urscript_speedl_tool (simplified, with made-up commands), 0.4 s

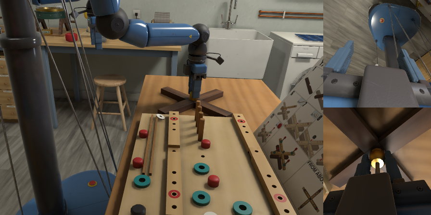R 138 386 979, 0 100 0, -23 0 97, 33. L -285 262 1225, 0 100 0, 39 0 -92, 94. Base. Camera 438, 1 42 91, 100 -3 0

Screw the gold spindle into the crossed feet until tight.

right: speedl(in_tool([0.000, 0.000, 0.003, 0.00, 0.00, 0.82]), a=5)
right: rq_move(255)
left: speedl(in_tool([0.000, 0.000, 0.000, 0.00, 0.00, 0.00]), a=5)
left: rq_move(0)
set_base([0.000, 0.000, 0.000])
